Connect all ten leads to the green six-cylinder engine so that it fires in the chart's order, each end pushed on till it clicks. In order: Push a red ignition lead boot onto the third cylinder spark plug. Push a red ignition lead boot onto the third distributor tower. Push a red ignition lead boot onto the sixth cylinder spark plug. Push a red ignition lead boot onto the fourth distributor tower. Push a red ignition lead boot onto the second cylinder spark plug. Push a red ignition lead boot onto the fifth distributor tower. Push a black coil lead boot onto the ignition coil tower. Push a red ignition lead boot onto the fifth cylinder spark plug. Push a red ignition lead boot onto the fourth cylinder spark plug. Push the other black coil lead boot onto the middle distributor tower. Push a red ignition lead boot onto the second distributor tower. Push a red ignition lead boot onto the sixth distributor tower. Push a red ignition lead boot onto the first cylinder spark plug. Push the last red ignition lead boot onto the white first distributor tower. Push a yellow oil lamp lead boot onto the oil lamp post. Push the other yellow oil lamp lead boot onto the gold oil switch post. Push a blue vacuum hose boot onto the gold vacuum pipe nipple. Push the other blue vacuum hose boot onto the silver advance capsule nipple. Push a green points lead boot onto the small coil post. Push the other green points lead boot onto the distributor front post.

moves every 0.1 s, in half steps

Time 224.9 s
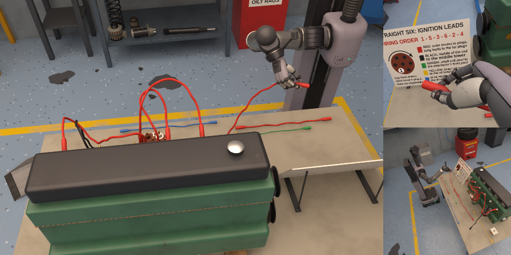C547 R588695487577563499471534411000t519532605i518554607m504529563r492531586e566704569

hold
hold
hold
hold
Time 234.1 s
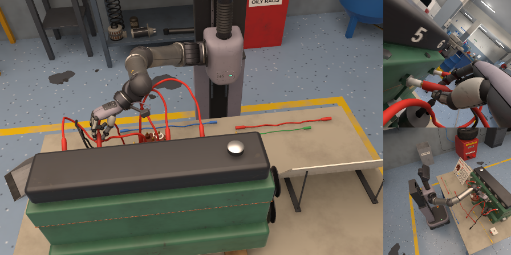C547 R424693430468589468416457466000t519532605i518554607m504529563r492530585e448689523

R503520476
R503522473
R502524472
R503520476
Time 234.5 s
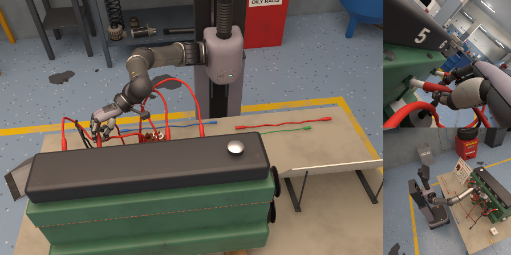C547 R425694428467589468416457466000t517532605i518554607m504529563r492530585e450689521

hold
hold
hold
hold
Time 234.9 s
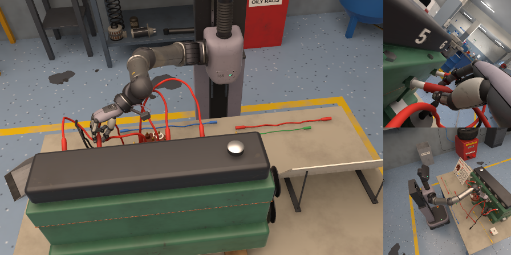C547 R425694428467589467416457467000t516532605i518554607m504529563r492530585e450689521

hold
hold
R502516486
R502510491
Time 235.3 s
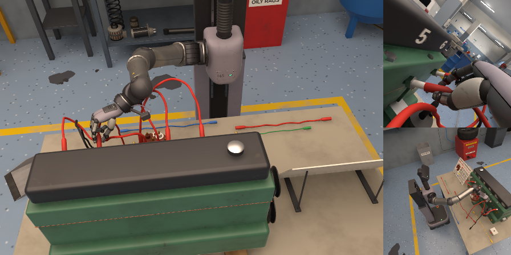C547 R425694428467589467416457467000t516532605i518554607m504529563r492530585e450689521

R501506499
R503502503
R502498507
R503494511
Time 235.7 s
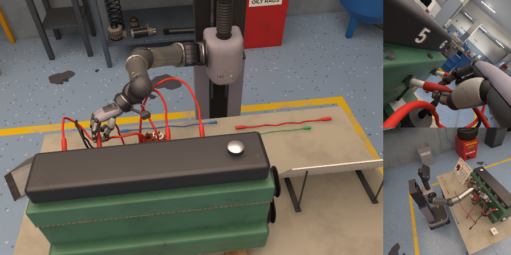C547 R425694428468589468416457466000t518532605i519554607m504529563r492530585e448689522

R502494510
hold
hold
hold
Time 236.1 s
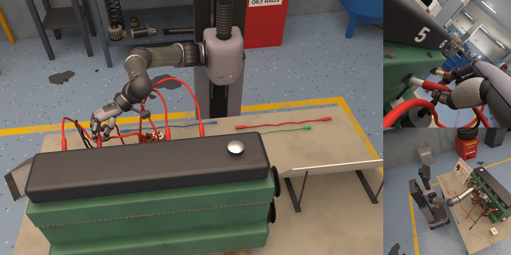C547 R425694429468589468416457465000t519532605i519555607m504529563r492530585e448689523

Rt500492500i500504500r499505505
Rt502492500i500505500
Rt504492499r499506505
Rt501490500i500504500r499506505
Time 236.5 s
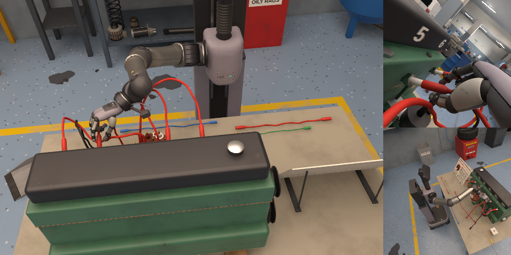C547 R425694429468589468416457466006t521526604i519559607m504529564r491535590e447689524

Rt498491500r500506504
Rt496493501i499502500r500507504
Ri499502500r500507504
Rt498499500i499502499r500507504
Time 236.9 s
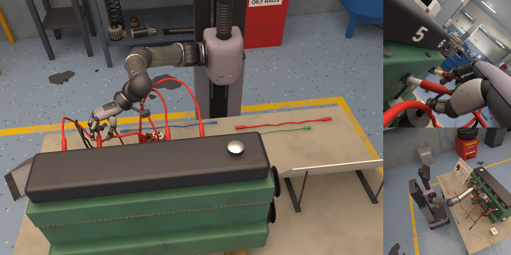C547 R424693430468589468416457466016t519517605i518562607m504529564r491543595e447688524

Rr499507503
Rt499500500r499507503
Ri500498499r499508503
Rr500508503
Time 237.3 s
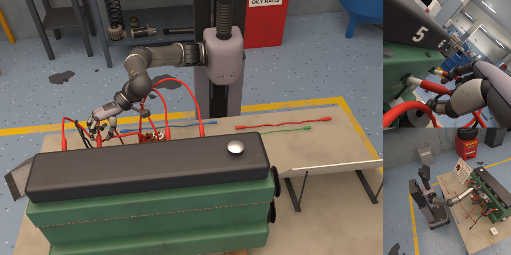C547 R424694430468589468416457466016t517517605i518563606m504529564r490552600e447688524

Rr500508502
Rr500507501
hold
hold
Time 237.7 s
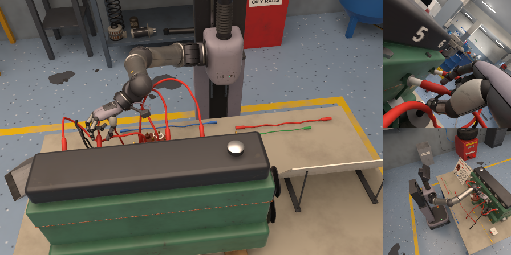C547 R425694430468589468416457466015t517517605i518561605m504529564r490561602e447689524

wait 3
R503496503
R503494503
R506488505
R509480508
R515466511e506494500
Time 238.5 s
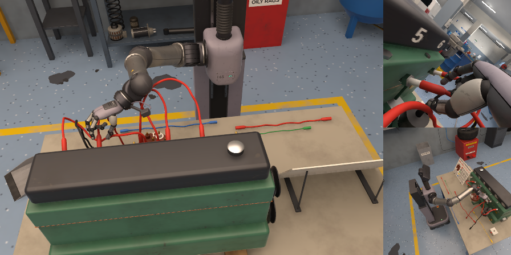C547 R425692430468589468416457466015t517517605i518561605m504529564r490561602e448688524

R518454516
R518442530500496500500
R515436546503492500500
R509432573508486500500
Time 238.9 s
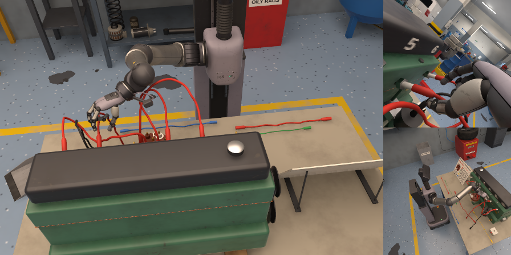C547 R427686432468589468417457465015t517517605i518561605m504529564r490561602e448686525

R503432595514478499500
R497434613517472499500
R492436622520470499500e444502573
R490438626521468498500e449506570
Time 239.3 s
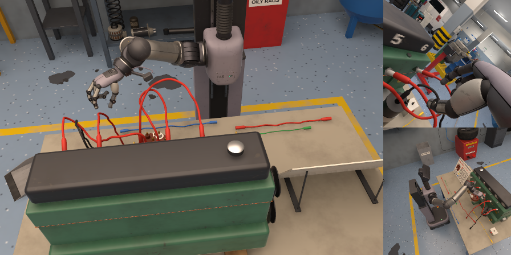C547 R427675449472592471422461451015t517517605i518561605m504529564r490561602e440684536

R492442622521468498500e459508560
R494456589
R497474554508486500500
hold
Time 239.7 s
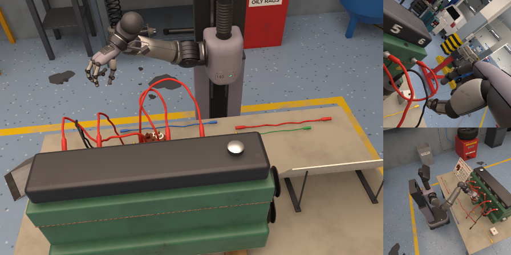C547 R426668465477594475430466437015t517517605i518561605m504529564r490561602e435685543

hold
hold
hold
Rt499508501i500506500r500504500
Rt498507501
